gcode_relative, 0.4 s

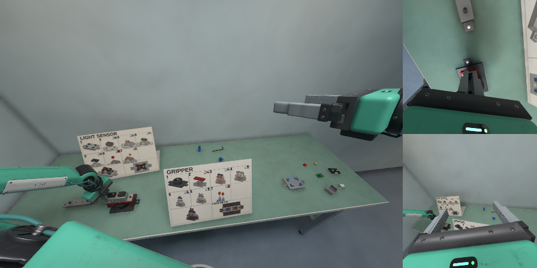R 436 -102 1507, 64 70 -32, 71 -69 -11, 110. L 319 579 936, 1 0 -100, 100 -6 1, 9. Base. Head 15 40. Camera 136 24 1636, 74 20 -64, 26 -96 0

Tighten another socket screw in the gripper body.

T2 G91 G1 X-4.5 Y-1.4 Z0.0 A-0.5 B0.3 C37.1 S23.7
